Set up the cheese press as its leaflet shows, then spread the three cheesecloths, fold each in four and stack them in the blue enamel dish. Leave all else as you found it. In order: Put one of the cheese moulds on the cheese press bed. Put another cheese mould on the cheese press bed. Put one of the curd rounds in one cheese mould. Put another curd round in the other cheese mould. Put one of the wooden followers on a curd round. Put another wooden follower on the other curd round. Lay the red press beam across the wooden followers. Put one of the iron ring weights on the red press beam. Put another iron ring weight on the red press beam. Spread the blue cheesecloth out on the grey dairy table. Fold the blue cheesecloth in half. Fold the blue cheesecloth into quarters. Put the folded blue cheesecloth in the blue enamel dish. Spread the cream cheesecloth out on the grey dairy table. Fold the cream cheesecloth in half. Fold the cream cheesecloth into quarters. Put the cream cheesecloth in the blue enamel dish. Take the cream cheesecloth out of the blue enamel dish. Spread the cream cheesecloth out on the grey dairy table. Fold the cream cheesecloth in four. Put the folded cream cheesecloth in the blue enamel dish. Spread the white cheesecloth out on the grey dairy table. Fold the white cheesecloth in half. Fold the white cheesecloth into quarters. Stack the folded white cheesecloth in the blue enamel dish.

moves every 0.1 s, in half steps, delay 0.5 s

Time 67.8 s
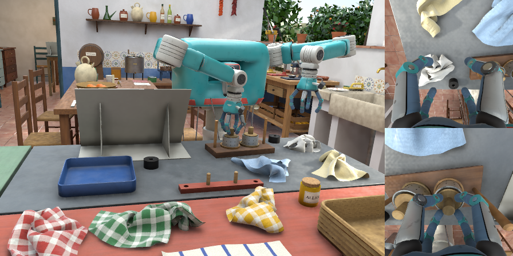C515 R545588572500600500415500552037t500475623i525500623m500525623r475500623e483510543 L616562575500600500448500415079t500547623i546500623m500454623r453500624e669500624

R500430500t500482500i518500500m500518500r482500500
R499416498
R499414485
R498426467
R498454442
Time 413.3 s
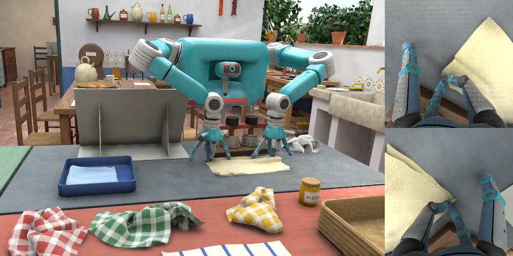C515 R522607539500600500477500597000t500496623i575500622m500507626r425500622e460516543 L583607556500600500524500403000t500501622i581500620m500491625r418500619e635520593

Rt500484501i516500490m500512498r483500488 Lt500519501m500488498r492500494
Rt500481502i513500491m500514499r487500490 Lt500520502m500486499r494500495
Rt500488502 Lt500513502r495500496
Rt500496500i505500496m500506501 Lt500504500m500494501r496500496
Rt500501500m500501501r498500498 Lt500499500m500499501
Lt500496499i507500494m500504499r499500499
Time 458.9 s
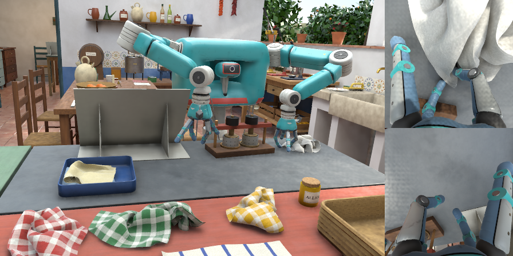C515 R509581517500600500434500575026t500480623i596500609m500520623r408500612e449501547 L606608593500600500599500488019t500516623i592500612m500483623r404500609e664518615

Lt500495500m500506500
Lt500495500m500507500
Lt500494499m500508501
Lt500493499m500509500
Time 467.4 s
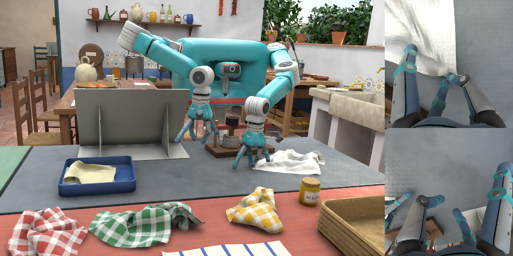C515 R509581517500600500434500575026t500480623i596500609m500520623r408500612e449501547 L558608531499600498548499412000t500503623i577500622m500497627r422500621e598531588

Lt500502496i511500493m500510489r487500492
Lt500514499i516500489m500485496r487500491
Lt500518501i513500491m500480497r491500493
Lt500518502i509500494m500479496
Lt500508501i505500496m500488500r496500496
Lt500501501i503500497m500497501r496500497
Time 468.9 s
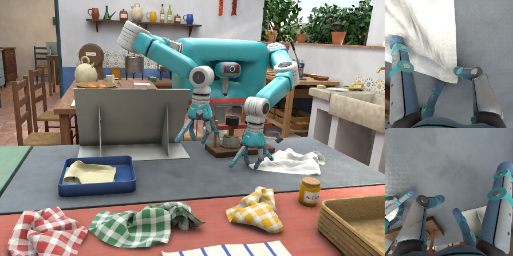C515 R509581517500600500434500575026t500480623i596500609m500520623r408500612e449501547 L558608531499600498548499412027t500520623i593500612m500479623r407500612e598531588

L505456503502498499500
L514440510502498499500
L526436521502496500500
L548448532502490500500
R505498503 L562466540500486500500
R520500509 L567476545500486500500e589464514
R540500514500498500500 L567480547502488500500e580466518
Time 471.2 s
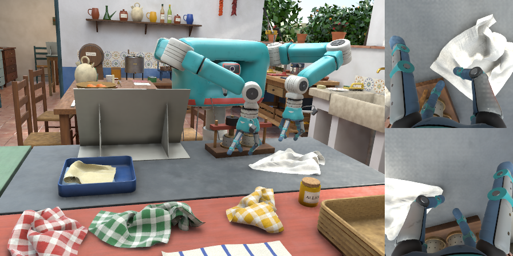C515 R556596531500600501429499571026t500480623i596500609m500520623r408500612e491515545 L606592573500600500577500436027t500520623i593500612m500479623r408500612e660507611

hold
hold
L498496500
R500498502
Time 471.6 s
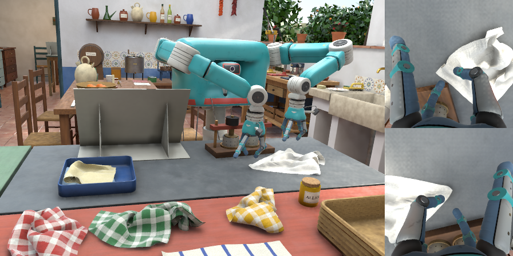C515 R559597531500600500429500570026t500480623i596500609m500520623r408500612e493516545 L608593576500600500579500438027t500520623i593500612m500479623r408500612e661507612

L500496502
hold
L500496502
R500498502
R501504502500498500500
R504510501500494500500
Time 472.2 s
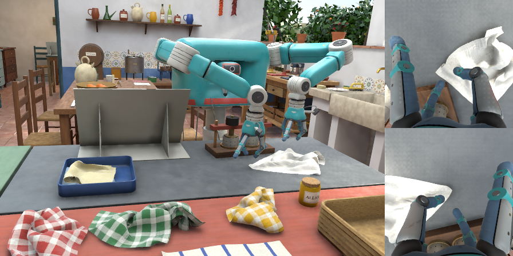C515 R558598531500600500429500570026t500480623i596500609m500520623r408500612e493516545 L608592575500600500578500438027t500520623i593500612m500479623r408500612e661507612

R506518501500492500500
R506522501500490500500
R506524501500488500500
R506524501500490500500
R504522501
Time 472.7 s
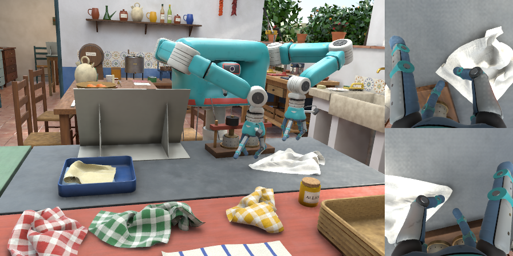C515 R559599532500600500427500569026t500480623i596500609m500520623r408500612e494517545 L608592575500600500578500438027t500520623i593500612m500479623r408500612e661507612

R501520502
R500514502
R498508501
R500502502
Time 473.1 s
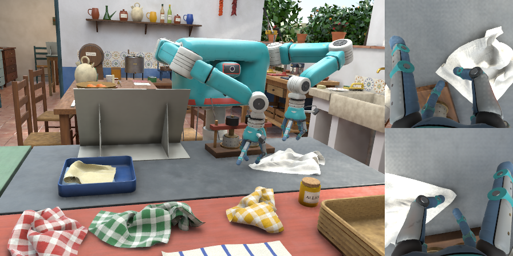C515 R560605531500600501422499563026t500480623i596500609m500520623r408500612e496521546 L608592575500600500578500438027t500520623i593500612m500479623r408500612e661507612

hold
hold
Rt500505500m500495500
hold
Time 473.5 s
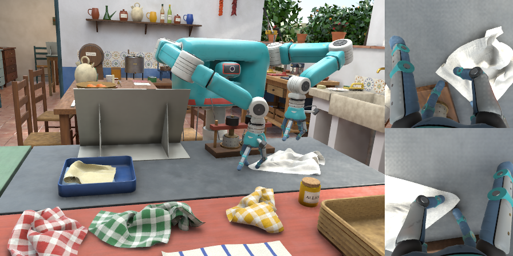C515 R561608531500600500422500563025t500481623i596500609m500520623r408500612e497524547 L608592575500600500578500438027t500520623i593500612m500479623r408500612e661507612

Rm500494500
Rt500504500m500494499
Rt500504501m500494500
Rt500504501m500494500
Rt500504500m500495500
Rt500505500m500494499
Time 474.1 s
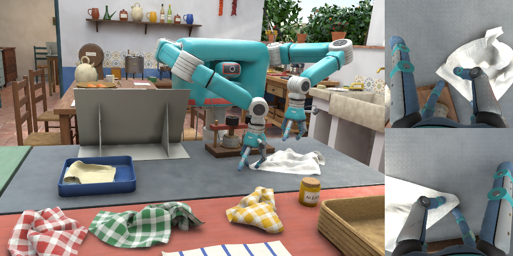C515 R561608531500600500422500563017t500485623i596500609m500516623r408500612e497524547 L608592575500600500578500438027t500520623i593500612m500479623r408500612e661507612

R498502501t500506500m500493499
Rt500501500m500492499
Rt500498500m500493501
Rm500492501
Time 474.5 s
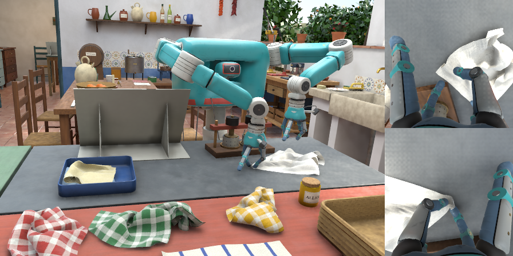C515 R561608531500600500422500563008t500490623i596500609m500511624r408500612e497524547 L608592575500600500578500438027t500520623i593500612m500479623r408500612e661507612

Rt500501499m500492500
Rt500515492i499500501m500480485r497500498
Rt500526482i496500503m500468466r499500500
Rt500532474i495500505m500462452r503500502
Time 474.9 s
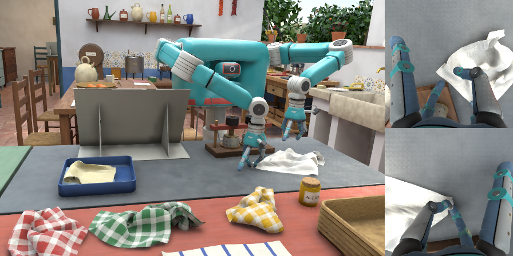C515 R561608531500600500422500563000t500493624i596500609m500507624r408500612e497524547 L608592576500600500578500438027t500520623i593500612m500479623r408500612e661507612

Rt500529476i495500504m500460454r506500505
Rt500526478i495500504m500459456r506500504
Ri495500504r503500502
Ri494500504r502500501
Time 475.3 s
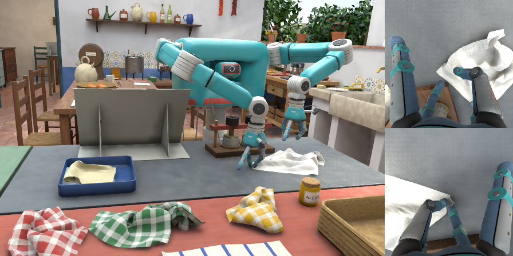C515 R560607532500600501422499563000t500492624i596500609m500504626r407500611e497524547 L608592576500600500578500438027t500520623i593500612m500479623r408500612e661507612

Ri494500504r504500503
Ri495500503r505500503
R498498501i495500503r504500502
R498492500i495500503r501500500
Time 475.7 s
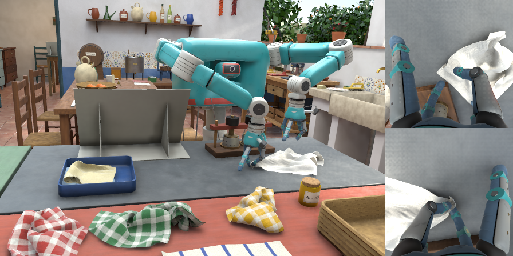C515 R561608531500600500422500563000t500497621i590500614m500506625r414500616e497524547 L608592576500600500578500438027t500520623i593500612m500479623r408500612e661507612

R495486497r501500500
R494480492r503500501
R490482489r504500502
R491486487i499500500r505500502
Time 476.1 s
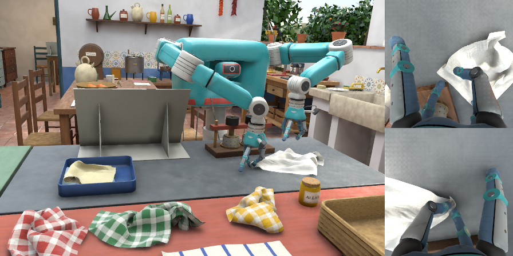C515 R561608531500600500422500563000t500497621i584500618m500506625r418500619e497524547 L608592576500600500578500438027t500520623i593500612m500479623r408500612e661507612

R491490485
R491490485i499500500
R492492490i498500501
R495494495i497500501
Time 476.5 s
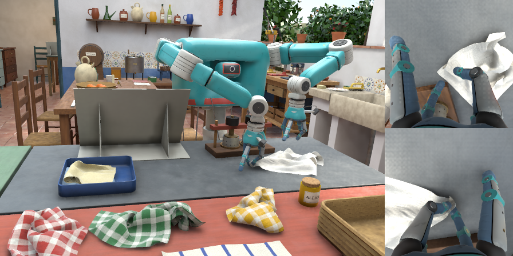C515 R559605530500600500422499563000t500497621i580500620m500506625r420500620e495522546 L608592575500600500578500438027t500520623i593500612m500479623r408500612e661507612

R496496499
hold
hold
hold
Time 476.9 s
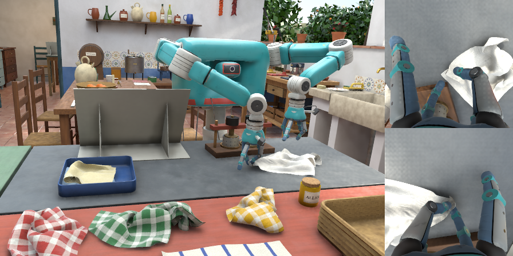C515 R558604527500600500422499563000t500497621i578500621m500506625r424500622e494521546 L608592575500600500578500438027t500520623i593500612m500479623r408500612e661507612

hold
R495498495 L496498493500502500500
R489498487 L492498484
R482498479500502500500 L488498474500504500500e482500481
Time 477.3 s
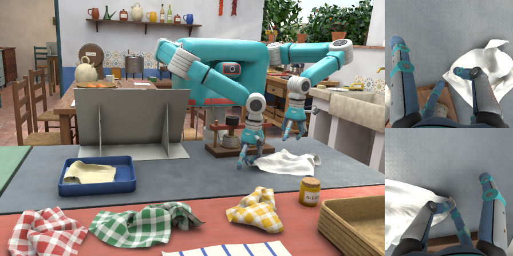C515 R557603526500600500422499563000t500497621i575500622m500506625r425500622e493521546 L608592575500600500578500438027t500520623i593500612m500479623r408500612e661507612

R480498474500504500500 L485500468500506500500e475498475
R477498470500504500500 L482500465e475504475
R477498470500504500500e490500498 L482498465500504500500
R478498472e494496499 L481498467500506500500
R479496470498504500500e492500498 L477500470500506500500
